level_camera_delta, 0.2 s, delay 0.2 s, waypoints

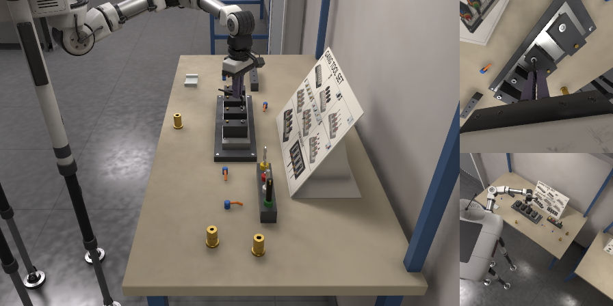R 21 606 1191, -4 100 1, -57 -2 -82, 5. Base. Camera 1610, 0 57 82, 100 0 0

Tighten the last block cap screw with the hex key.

R501505499500500500495 B500500500
